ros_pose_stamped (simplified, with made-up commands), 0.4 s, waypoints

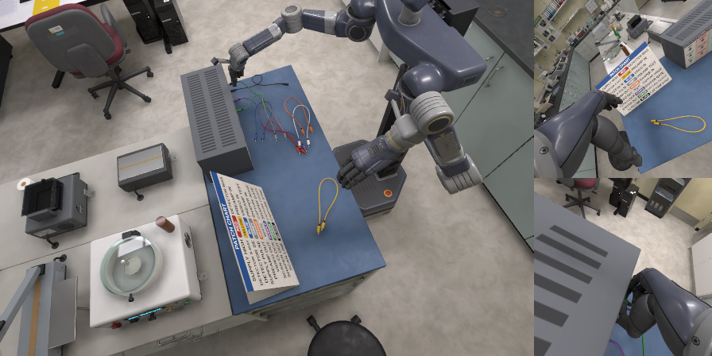R 636 -353 940, 22 20 -95, -3 -98 -21, 0, tips 17 35 106, 19 55 108, 6 45 63, -10 43 56, -22 42 51. L 376 432 1261, 0 0 -100, -100 0 0, 96, tips 15 12 123, 21 -106 124, 4 -106 125, -13 -107 122, -28 -104 102. Base. Camera 642 760 1994, -2 -47 -88, -96 27 -12
right_pose: {position: {x: 0.6358, y: -0.3528, z: 0.9401}, orientation: {x: -0.988, y: 0.024, z: -0.109, w: 0.104}}
right_gripper: {position: 0.0000}
right_thumb: {thumb_x: 0.0173, thumb_y: 0.0353, thumb_z: 0.1057}
right_index: {index_x: 0.0186, index_y: 0.0555, index_z: 0.1078}
right_middle: {middle_x: 0.0064, middle_y: 0.0447, middle_z: 0.0627}
right_ring: {ring_x: -0.0099, ring_y: 0.0431, ring_z: 0.0558}
right_little: {little_x: -0.0217, little_y: 0.0419, little_z: 0.0506}
left_pose: {position: {x: 0.3759, y: 0.4319, z: 1.2607}, orientation: {x: 0.707, y: -0.707, z: 0.000, w: 0.001}}
left_gripper: {position: 0.0960}
left_thumb: {thumb_x: 0.0150, thumb_y: 0.0120, thumb_z: 0.1231}
left_index: {index_x: 0.0211, index_y: -0.1057, index_z: 0.1242}
left_middle: {middle_x: 0.0040, middle_y: -0.1062, middle_z: 0.1253}
left_ring: {ring_x: -0.0125, ring_y: -0.1069, ring_z: 0.1215}
left_little: {little_x: -0.0281, little_y: -0.1044, little_z: 0.1022}
base: {forward: 0.0000, left: 0.0000, turn_left: 0.000}

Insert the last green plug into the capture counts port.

right_pose: {position: {x: 0.6461, y: -0.3489, z: 0.9410}, orientation: {x: -0.988, y: 0.023, z: -0.110, w: 0.104}}
right_thumb: {thumb_x: 0.0200, thumb_y: 0.0526, thumb_z: 0.0958}
right_index: {index_x: 0.0228, index_y: 0.0384, index_z: 0.0970}
right_middle: {middle_x: 0.0064, middle_y: 0.0447, middle_z: 0.0626}
right_ring: {ring_x: -0.0103, ring_y: 0.0425, ring_z: 0.0560}
right_little: {little_x: -0.0212, little_y: 0.0415, little_z: 0.0509}
left_pose: {position: {x: 0.3763, y: 0.4317, z: 1.2606}, orientation: {x: 0.707, y: -0.707, z: 0.000, w: 0.001}}
base: {forward: 0.0000, left: 0.0001, turn_left: 0.000}
